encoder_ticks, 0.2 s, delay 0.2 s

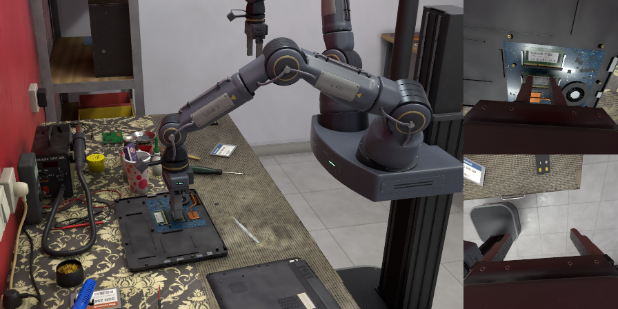R joints 52 1 -3 98 -13 65 -51, 242 -542 256, 0 0 -100, 0 -100 0, 110. L joints -14 72 -15 55 -6 57 16, 627 112 27, 0 0 -100, 7 -100 0, 29. Torso joints 499. Base. Camera 782 1362 747, -21 -89 -41, -97 23 1
2639,2063,2017,3166,1904,2783,1470,110,1893,2869,1872,2675,1977,2692,2231,29,499,0,0,2048

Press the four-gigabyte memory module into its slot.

2638,2063,2018,3163,1903,2786,1473,110,1901,2891,1874,2668,1978,2679,2231,30,498,0,0,2048
